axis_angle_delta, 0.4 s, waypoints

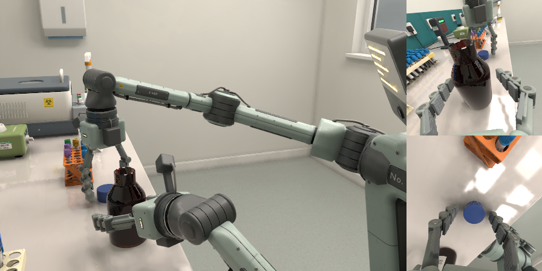R 659 -329 24, 0 0 -100, -91 -41 0, 75. L 639 -157 54, 35 -87 -34, -93 -37 0, 99. Camera 703 481 394, -30 -91 -30, -95 32 0

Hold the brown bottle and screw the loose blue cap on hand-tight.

right position: 0.0 0.0 0.0; gripper: 3.5
left position: 0.0 0.0 0.0; rotation: 0.35 -0.28 0.89 0.1; gripper: 5.5
